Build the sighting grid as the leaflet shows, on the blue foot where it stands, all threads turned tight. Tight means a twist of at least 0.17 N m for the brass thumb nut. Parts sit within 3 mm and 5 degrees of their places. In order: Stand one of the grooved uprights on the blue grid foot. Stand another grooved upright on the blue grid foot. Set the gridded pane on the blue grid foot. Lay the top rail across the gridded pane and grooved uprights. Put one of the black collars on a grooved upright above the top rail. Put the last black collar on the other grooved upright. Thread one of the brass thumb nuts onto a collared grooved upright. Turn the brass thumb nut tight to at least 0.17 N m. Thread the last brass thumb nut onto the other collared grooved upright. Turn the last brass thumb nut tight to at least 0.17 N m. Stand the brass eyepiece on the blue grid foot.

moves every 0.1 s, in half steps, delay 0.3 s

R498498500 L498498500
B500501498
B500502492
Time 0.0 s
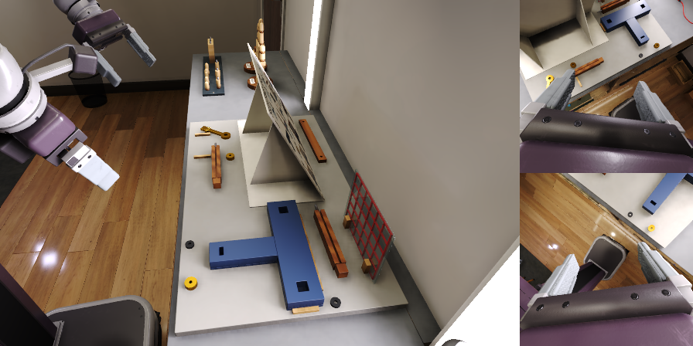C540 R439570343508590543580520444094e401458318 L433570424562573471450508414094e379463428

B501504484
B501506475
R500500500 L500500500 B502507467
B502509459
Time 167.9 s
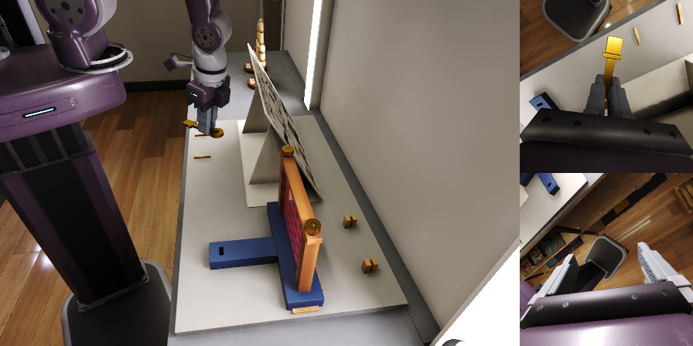C540 R386570306543590507473520406094e348461338 L470601414485598509549500587011e459478407

hold
hold
L500498502
hold
L500498500
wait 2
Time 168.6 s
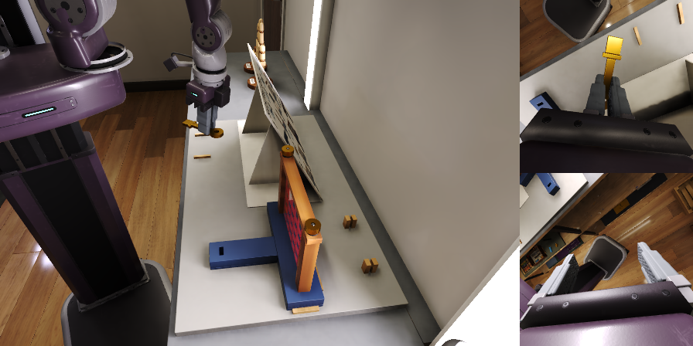C540 R386570306543590507473520406094e348461338 L470601414485599509549500587011e459478408

L504502490501500496500
L510504477499502494500
L519508457494504487500
L526514439491504482500
L533518424490502476500
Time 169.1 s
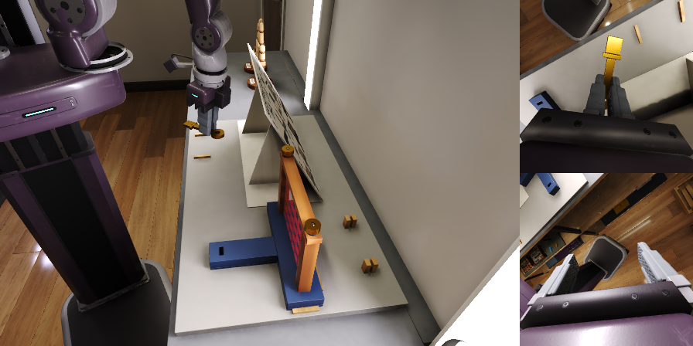C540 R386570306543590507473520406094e348461338 L471602413487599509550499587011e459478407

L539522413486500473500
L540522407483498471500
Re501498496 L538522405481494468500e493528458
L536522405479490468500e502530454
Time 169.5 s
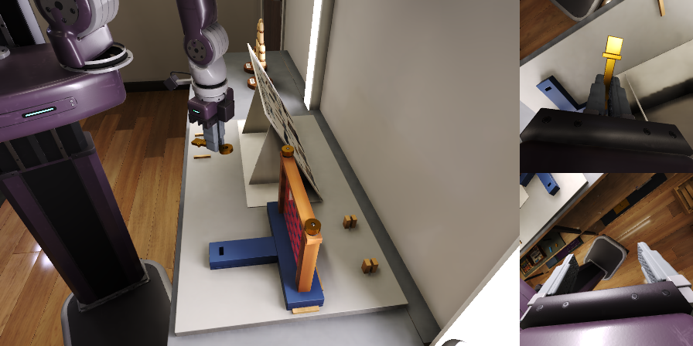C540 R386570306543590507473520406094e348461338 L478605399501600504551496586011e459480401

L538524403479486466500e516536442
Re501496496 L544522406478482462500e504544440
L547518414477478456500
L547514425476474449500
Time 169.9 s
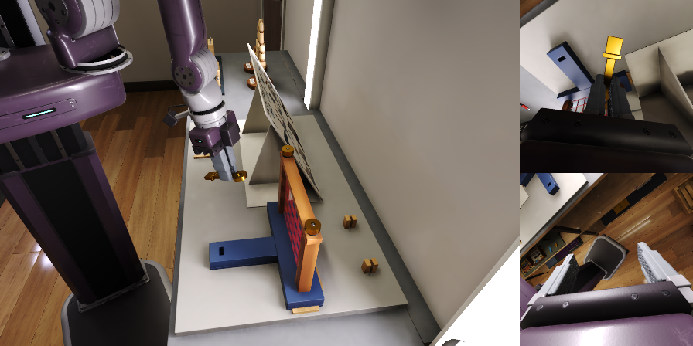C540 R386570306543590507473520406094e348461338 L486610381521597492547497588011e458486391

L543510438481474446500
L534504455485474443500e478578421
L521498471487472441500
L503494482494474440500
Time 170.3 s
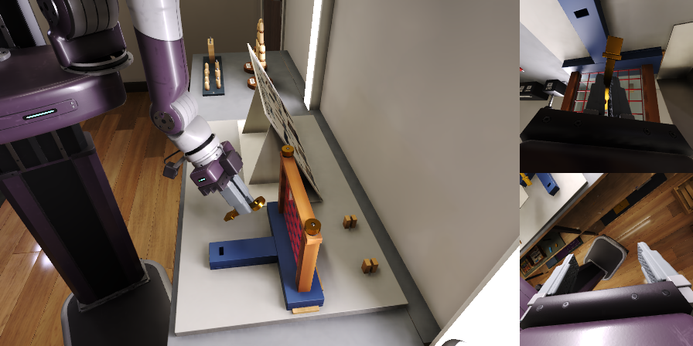C540 R386570306543590506473520406094e348461338 L497615360556581484529500596011e458497378

L483492491498474441500
L460496499501476445500
L439500502502476454500
L433506503500480465500
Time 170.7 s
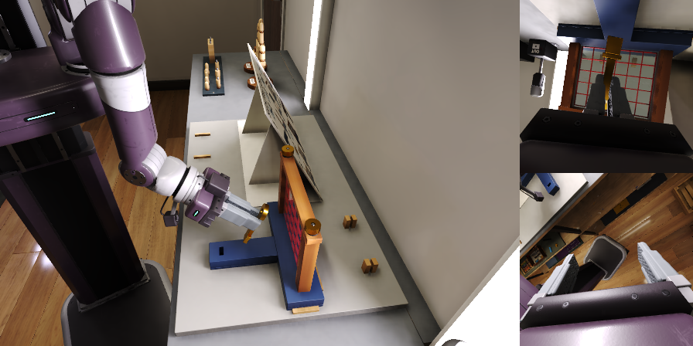C540 R386570306543590507473520406094e348461338 L500615354587549493509498600011e450515361

L435510503498484477500
L451510502498490488500
L469510501499494496500
L488506502
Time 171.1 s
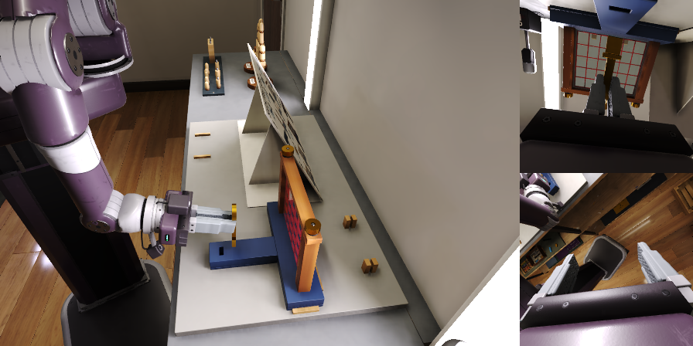C540 R386570306543590507473520406094e348461338 L488616354598520509492498600011e432534350

hold
hold
L500498502
hold
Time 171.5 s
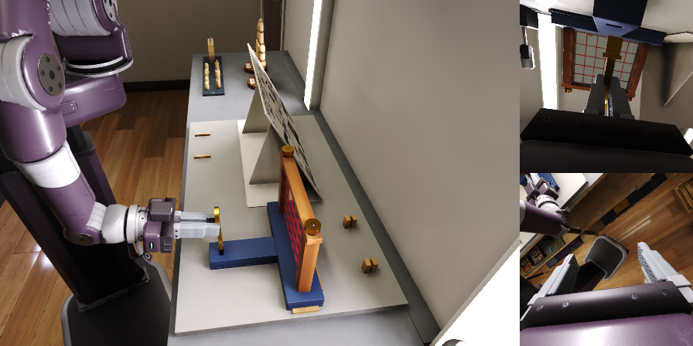C540 R386570306543590507473520406094e348461338 L482618354598517512488500599011e424540349

L500500500
L500502498
L499502496
L499504496
L500508500
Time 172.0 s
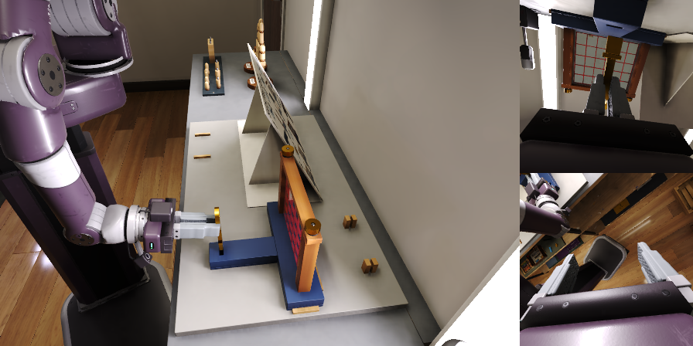C540 R386570306543590507473520406094e348461338 L482618353598517512488500599011e424540349

L500508502
L500508502
L500508502
L500510502
